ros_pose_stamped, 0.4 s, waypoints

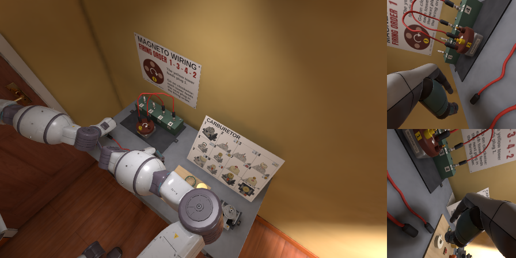R 617 79 101, 14 -62 -77, 99 15 5, 14, tips 21 34 154, 23 83 155, 9 54 93. L 554 468 104, -6 63 -78, -98 -17 -6, 14, tips 21 -34 153, 23 -83 155, 9 -54 93. Base. Camera 454 -230 953, 45 34 -83, 68 -73 8
right_pose: {position: {x: 0.6174, y: 0.0792, z: 0.1007}, orientation: {x: 0.619, y: 0.709, z: -0.200, w: 0.273}}
right_gripper: {position: 0.0142}
right_thumb: {thumb_x: 0.0211, thumb_y: 0.0339, thumb_z: 0.1535}
right_index: {index_x: 0.0228, index_y: 0.0825, index_z: 0.1547}
right_middle: {middle_x: 0.0087, middle_y: 0.0544, middle_z: 0.0926}
left_pose: {position: {x: 0.5541, y: 0.4685, z: 0.1038}, orientation: {x: -0.728, y: 0.599, z: 0.237, w: 0.235}}
left_gripper: {position: 0.0143}
left_thumb: {thumb_x: 0.0213, thumb_y: -0.0336, thumb_z: 0.1530}
left_index: {index_x: 0.0230, index_y: -0.0826, index_z: 0.1546}
left_middle: {middle_x: 0.0090, middle_y: -0.0540, middle_z: 0.0931}
base: {forward: 0.0000, left: 0.0000, turn_left: 0.000}

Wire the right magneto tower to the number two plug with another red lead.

right_pose: {position: {x: 0.6133, y: 0.0748, z: 0.0139}, orientation: {x: 0.610, y: 0.713, z: -0.208, w: 0.277}}
right_thumb: {thumb_x: 0.0212, thumb_y: 0.0339, thumb_z: 0.1536}
right_index: {index_x: 0.0225, index_y: 0.0826, index_z: 0.1546}
right_middle: {middle_x: 0.0087, middle_y: 0.0545, middle_z: 0.0920}
left_pose: {position: {x: 0.5410, y: 0.4624, z: 0.0136}, orientation: {x: -0.720, y: 0.603, z: 0.245, w: 0.240}}
left_gripper: {position: 0.0144}
left_thumb: {thumb_x: 0.0212, thumb_y: -0.0338, thumb_z: 0.1530}
left_index: {index_x: 0.0234, index_y: -0.0829, index_z: 0.1551}
left_middle: {middle_x: 0.0089, middle_y: -0.0543, middle_z: 0.0927}
